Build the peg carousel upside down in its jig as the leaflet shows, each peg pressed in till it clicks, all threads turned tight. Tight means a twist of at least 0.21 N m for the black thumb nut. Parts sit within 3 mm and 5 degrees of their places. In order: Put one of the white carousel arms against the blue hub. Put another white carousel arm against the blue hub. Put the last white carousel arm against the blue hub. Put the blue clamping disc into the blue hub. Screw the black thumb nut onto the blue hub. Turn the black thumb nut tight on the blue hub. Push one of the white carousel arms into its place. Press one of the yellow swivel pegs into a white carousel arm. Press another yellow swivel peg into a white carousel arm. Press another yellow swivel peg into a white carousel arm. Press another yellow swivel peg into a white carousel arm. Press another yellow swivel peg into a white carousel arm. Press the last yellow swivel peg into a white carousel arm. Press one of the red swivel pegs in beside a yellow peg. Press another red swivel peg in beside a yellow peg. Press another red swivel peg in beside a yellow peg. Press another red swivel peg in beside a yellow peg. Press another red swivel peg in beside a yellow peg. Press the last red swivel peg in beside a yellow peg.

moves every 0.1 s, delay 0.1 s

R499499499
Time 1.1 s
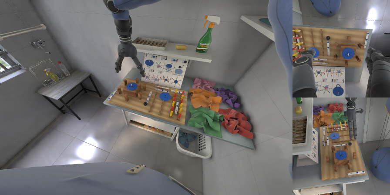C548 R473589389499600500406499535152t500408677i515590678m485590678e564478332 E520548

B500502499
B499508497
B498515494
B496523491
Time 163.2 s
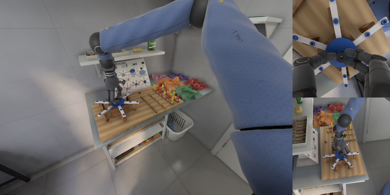C535 R448600384502600500471500404018t500477658i515518660m485518660e549484361 E490535

hold
hold
hold
R499499499501521500500e499505503
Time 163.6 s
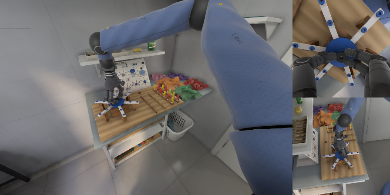C535 R448600384502600500460501408018t500477658i515518660m485518660e550486362 E490535

R499499499502542500500
R499498499502551500500
R499498498501550500500e501515508
R499498499501536500500
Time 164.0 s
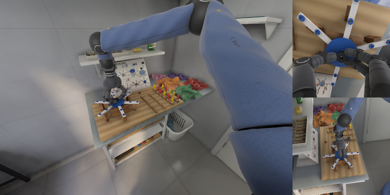C535 R448600384502600500417502444018t500477659i515518660m485518660e551489364 E490535

hold
R499499499500503499500
hold
Rt500509495i500494497m500494497
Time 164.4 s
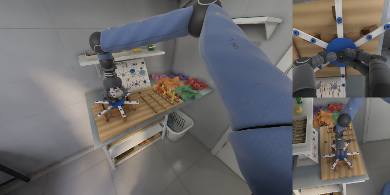C535 R448600384502600500407502463018t500477659i515517660m485518660e551491365 E490535

Rt500504498i500498499m500497499e497497498
R499499499501500499500t500499500i500501500m500501500e495492496
Rt500498500i500502500m500502500e494490495
Rt500497500i500503500m500503500e495491495
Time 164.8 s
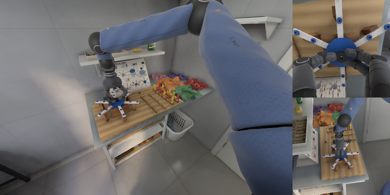C535 R448600384503600501407503463020t500475659i515518660m485519660e550490364 E490535

Rt500497500i500505500m500504500e496491494
Rt500490499i500513500m500512500e497491494
R500495499t500488501i500516500m500512500e497489493
R500490499t500494500i500511500m500509500e498487492
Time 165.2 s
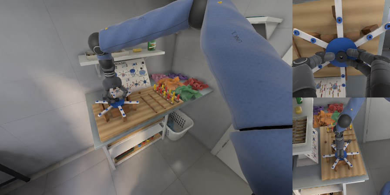C535 R448600384503600501407503463034t500469659i515526660m485526660e549485361 E490535

R504482501t500499500i500504500e503486492
R508474504e509486492
R516472509e517488493
R524474514500500501500t500501500e522490493
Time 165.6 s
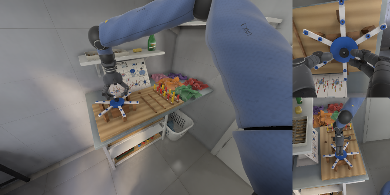C535 R451592385503600501407503463045t500465659i515533660m485532660e550478357 E490535

R526479516e520484488
R524483514e514480485
R518485511500500500500e511485489
R514488508e510494495
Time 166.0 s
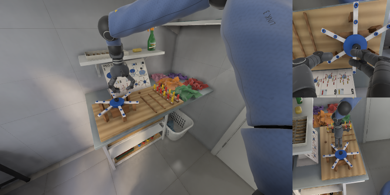C535 R461584392502600501407502463044t500466659i515533660m485532660e559471352 E490535

R511492506e508499498
R507495503e505500499
R503497501500500500500
hold
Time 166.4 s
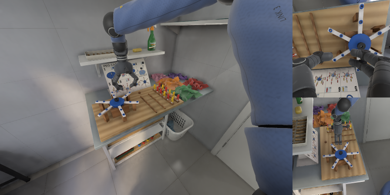C535 R465581395501600501407501463044t500466659i515533660m485532660e563469350 E490535

hold
hold
hold
R497494498500497499500t500506500i500494500m500495500
R495491498500492499500i500489500
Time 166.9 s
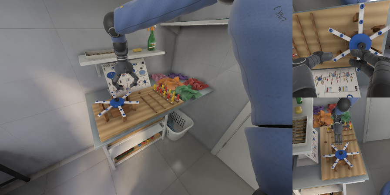C535 R466581395501600500407501463044t500466659i515533660m485532660e563469350 E490535

R492493497500484499500m500495500
R490497497500477499500t500503500i500495500m500495500
R487501497499470500500t500502500i500498500m500495500e484493495
R484503496499464500500t500502500
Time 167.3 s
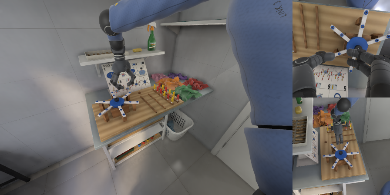C535 R462579394502600501420502440030t500472659i515523660m485526660e559466348 E490535

R484504496499461500500t500503500m500497500
R484504496499461500500t500500499i500499500m500499500
R484504496499461500500t500503498i500496499m500497499e481493493
R483504495500461500500t500500499i500499500m500499500e480492491
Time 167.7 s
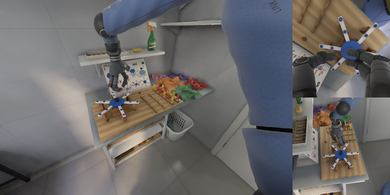C535 R456581393502600500465501406026t500474658i515523660m485523660e551463345 E490535

R483504495500460500500t500503499i500498499m500497499e480493492
R484504496499461500500t500501502i500502501m500501501e481495493
R484504497499461501500t500501501e481494492
R483504496499460501500
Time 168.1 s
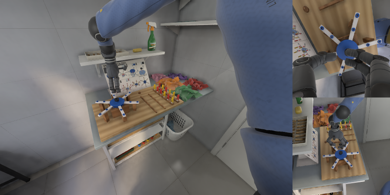C535 R449584392502600500522500402022t500476658i515521659m485521660e542459341 E490535

R483503496499461500500m500501500
R483504495499461500500
R483504496500460501500
R484504496500461501500e487504501
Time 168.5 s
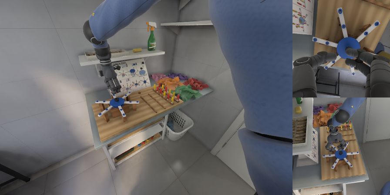C535 R442586390502600500572498430023t500476658i515523660m485523660e533456337 E490535

R484504496499461500500
R484505496499460500500
R483504496500461500500e485505501
R483504495500461500500
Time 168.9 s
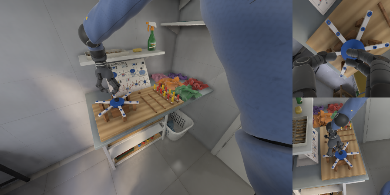C535 R436588389502600500598498482024t500476658i515523660m485523660e526456334 E490535

R484506496499461500500e487508504
R484505496499460500500e486507502
R484507496499461500500e488510506
R483509496499461500500e487511506
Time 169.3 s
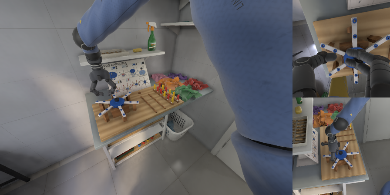C535 R429591388502600500592498538024t500476658i515523660m485523660e520458335 E490535

R483510495499460500500e488513508
R484510495499461500500e488514508
R485509496500464501500e489512507
R486509497500467501500e486507501
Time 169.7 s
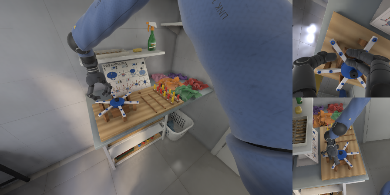C535 R422595387502600500557499582024t500476658i515523660m485523660e515462337 E490535

R488507497500471500500
R490506497500476500500
R491505497500480500500
R493504498500484500500
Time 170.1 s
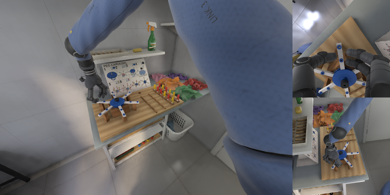C535 R418599386501600501520499598024t500476658i515523660m485523660e509463335 E490535

R495502498500489500500
R497501498500493501500
R499500499500496500500
R500499499
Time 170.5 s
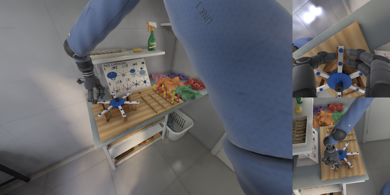C535 R416600386501600501505499600024t500476658i515523660m485523660e506463333 E490535

R499499499500500500500
hold
R500499499
hold
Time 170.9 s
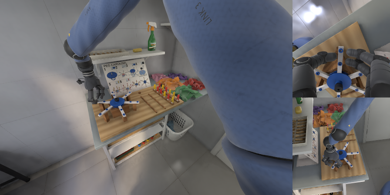C535 R416600386501600501504499600024t500476658i515523660m485523660e506463333 E490535

hold
R500501498
R500503498
R500505498
R500506499
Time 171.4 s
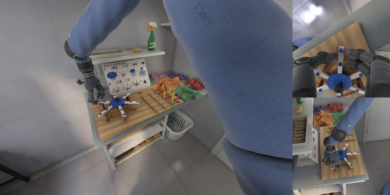C535 R416601385501600501504499600024t500476658i515523660m485523660e506463334 E490535

R500506499
R499504499
R499502499
hold
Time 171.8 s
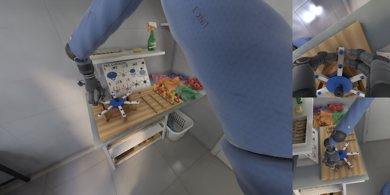C535 R416604385501600500504500600024t500476658i515523660m485523660e505465335 E490535

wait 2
Rt500505500i500495500m500495500
hold
Ri500495500m500495500
Rt500503500i500495500m500495500
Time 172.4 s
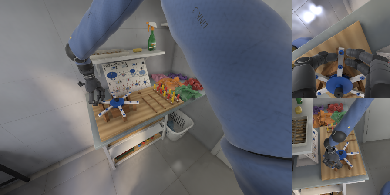C535 R416604385501600501504499600017t500480658i515520660m485520660e505465335 E490535

Rt500503500i500495500m500495500
Ri500495500m500495500
Rt500503500i500495500m500495500
Rt500500499i500499499m500499499
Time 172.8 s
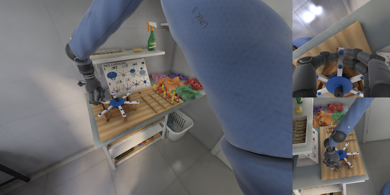C535 R416604385501600501504499600010t500482659i515515661m485515660e505465335 E490535

Rt500502498i500498498m500498498
hold
Rt500504499i500497499m500497499
Rt500504499
hold
Rt500504498i500496499m500496499
R500500499i500496498m500496498
R500500498500499500500
R500500496500497500500t500506497i500495498m500495498
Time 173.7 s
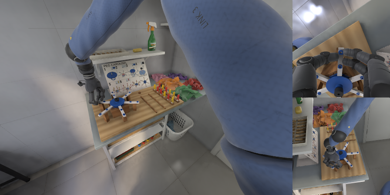C535 R416603385501600501504499600008t500483659i515514660m485514660e505465335 E490535

R500500494500496500500
R500500493500495500500
R500500494500496500500t500507496i500494497m500494497
R500500495500497500500
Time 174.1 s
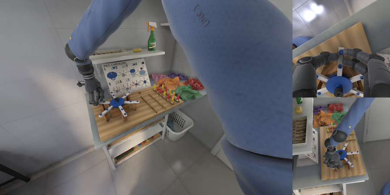C535 R416603384501600501499499600008t500483659i515514660m485514660e506464334 E490535

R500500496500498500500
R500500497500498500500
hold
R500500498500499500500
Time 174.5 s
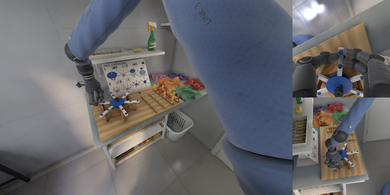C535 R416603383501600501495499600008t500483659i515514660m485514660e506463333 E490535

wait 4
R500500498
R500500498500499500500
hold
hold
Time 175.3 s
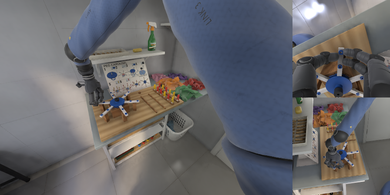C535 R416603383501600501494499600008t500483659i515514660m485514660e506463333 E490535

hold
hold
hold
R500500497
R500500497500499500500
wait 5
R500500497500499500500
hold
hold
hold
R500500497500499499500
hold
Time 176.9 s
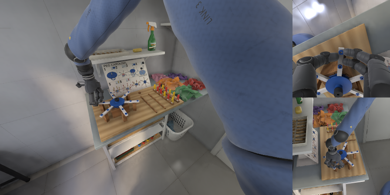C535 R416603382500600501493499600008t500483659i515514660m485514660e506463333 E490535

hold
R500500497499499500500
R500500497499498500500
hold
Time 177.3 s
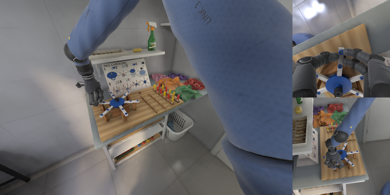C535 R416603382501600500493500600008t500483659i515514660m485514660e505463333 E490535

hold
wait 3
Rt500504498i500497499m500496498
R500499499500500499500t500501500i500499500m500499500
Rt500498500i500502500m500502500
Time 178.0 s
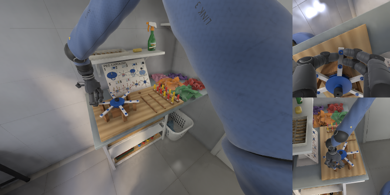C535 R416603382501600500491500600008t500483659i515514660m485514660e505463333 E490535

Rt500497500i500503500m500503500
Rt500495500i500505500m500505500
R500497499t500493500i500508500m500509500
R500492499m500507500
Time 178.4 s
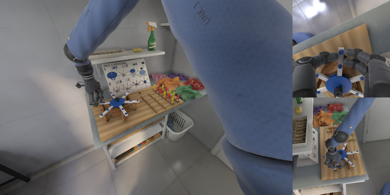C535 R416604382502600500491500600013t500480659i515517660m485516660e505463333 E490535

R502487499500502500500
R511479502501508500500
R522475505501516500500
R537475509500526500500
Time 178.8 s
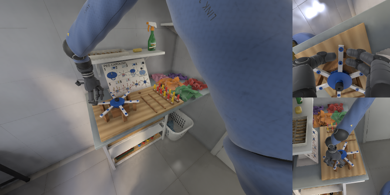C535 R418599382502600500496500600025t500475659i515523660m485523660e508460331 E490535

R547479512500533501500
R553482514501537500500
R553483513501537500500
R549484511500535500500
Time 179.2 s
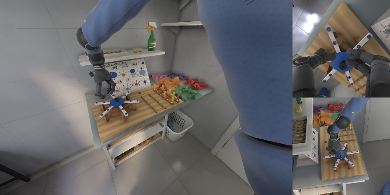C535 R436590387501600500540499592026t500475659i515523660m485523661e527456335 E490535

R545485510500532499500
R538487510500528499500
R532489508500524499500
R526491506500518499500
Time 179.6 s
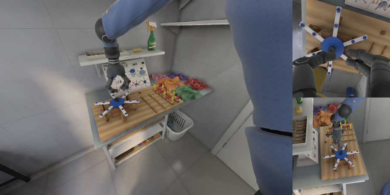C535 R455584392500600500578500563026t500475659i515523660m485523661e547455338 E490535

R520493505500514499500e518505506
R513495503500510499500e515509509
R508497501500507499500e510510509
R503497500e504506506
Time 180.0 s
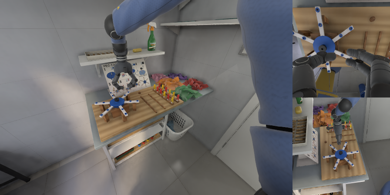C535 R465581395500600500590500544026t500475659i515523660m485523661e556457340 E490535

hold
hold
hold
hold
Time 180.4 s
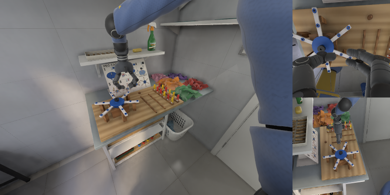C535 R466581395501600500591499542026t500475659i515523660m485523661e558458341 E490535

Ri500501500
Rt500493507i500508507m500508507
Rt500474518i500528518m500528518
Rt500454520i500552519m500552519
Rt500444511i500558510m500558510
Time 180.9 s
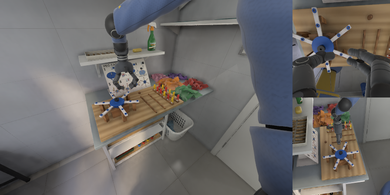C535 R466581395501600500591499542042t500467667i515532668m485532668e558458341 E490535

Rt500458502
Rt500476497m500520497
hold
Rm500502499
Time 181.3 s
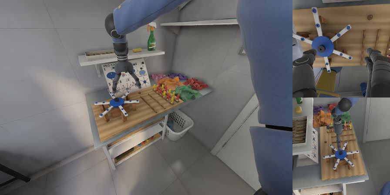C535 R466581395501600500591499542152t500411678i515588679m485588679e558458341 E490535

R500498499t500503499i500496500m500497500
R500493500500501500500t500511499i500488500m500489500
R502488502500503499500m500488500
R508488509500511499500t500510499i500489499m500490499
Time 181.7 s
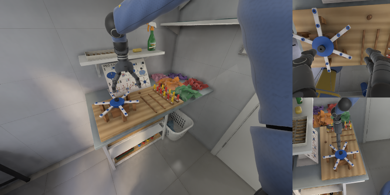C535 R466579395501600500591499541143t500416677i515581679m485582679e558458340 E490535

R515493518500520500500t500508500i500489500m500490500
R524503528500529500500t500507500i500489500m500489500
R528510533500534499500t500506500i500488500m500488500
R531514536500537498500t500506500i500489500m500489500
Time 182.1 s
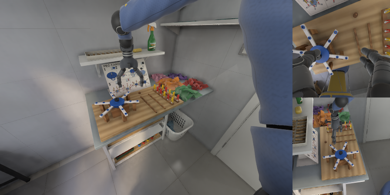C535 R474579405501600499600499509120t500426677i515568678m485569678e562460343 E490535

R530513536500537498500t500507500i500489500m500489500
R531514535501538498500t500508500i500488500m500489500e509523518
R531514535501538498500t500509500i500488500m500489500e508523517
R531513536501538498500t500509500i500488500m500488500e507525518
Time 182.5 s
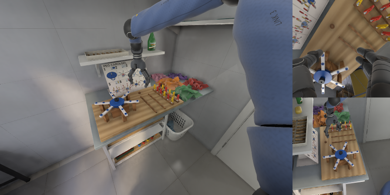C535 R488585420502600497589497455099t500434677i515555678m485556678e567469350 E490535

R531514536501538498500t500509500i500488500m500488500e505526518
R531514536501538497500t500509500i500488500m500488500
R530513535501537497500t500509500i500488500m500488500
R527512532501534498500t500510500i500488500m500488500
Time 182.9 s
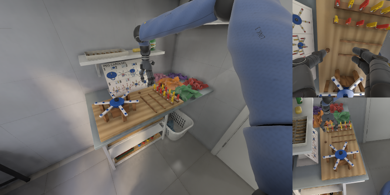C535 R501591435503600495551494414074t500445677i515541678m485543678e570479357 E490535

R524511529501530498500t500512500i500488500m500488500
R522509526501527497500t500512500i500488500m500487500
R518507522501523497500t500512500i500488500m500487500
R513505516501518498500t500512500i500489500m500487500
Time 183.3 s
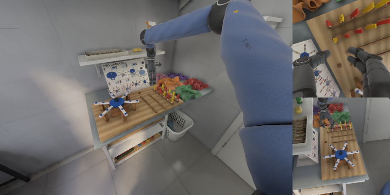C535 R512596448503600494510493401047t500458677i515527678m485528678e571489362 E490535

R511504512501514499500t500512500i500494500m500494500
R508502509501510499500t500512500i500495500m500495500
R505501506501506499500t500512500i500498500
R501500502501503499500t500502499i500497499m500496499
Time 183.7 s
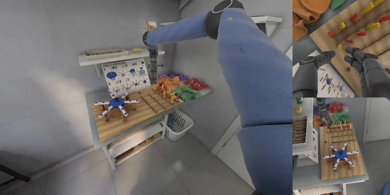C535 R516598453503600494491494401024t500472677i515519678m485519679e570493365 E490535

Rt500509497i500491497m500491497
Rt500502500i500499500m500499500
Rt500509498i500495498m500495498
Rt500512496i500493497m500493497
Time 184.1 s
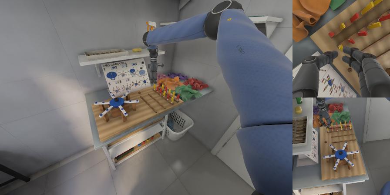C535 R517599454504600494489495401012t500479676i515514677m485514677e570494365 E490535

Rt500499501i500503501m500502501
Rt500497502i500506502m500506502
hold
Rm500504501
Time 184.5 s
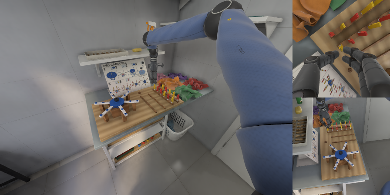C535 R517599454504600494489495401011t500482676i515515677m485515678e570494365 E490535

R499502499500499500500
R499506499
R499510499
R499511499
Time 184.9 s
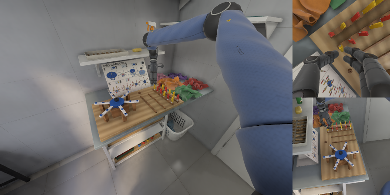C535 R517601454504600494490495401013t500481676i515517678m485517678e570495365 E490535

R500510499
R500508498
R499504498
R499502499
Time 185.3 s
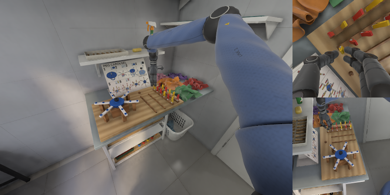C535 R517605454504600494490494401013t500481676i515517678m485517678e571497366 E490535

hold
R500499499
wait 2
Rt500503500i500496500m500496500
Rt500504500m500495500
